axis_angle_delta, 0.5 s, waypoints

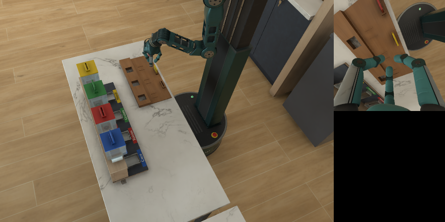R 315 -127 135, -1 0 -100, -54 84 0, 26, tips 0 -21 152, 18 11 153, -19 11 153. Base. Camera 758 933 1347, -27 -49 -83, -92 40 6

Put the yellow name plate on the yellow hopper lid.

position: -3.5 -2.2 -4.3; rotation: -0.07 0.00 -1.00 2.8; gripper: 2.6; thumb: 0.0 0.0 0.0; index: 0.0 0.0 0.0; middle: 0.0 0.0 0.0
base: 0.0 0.0 0.0
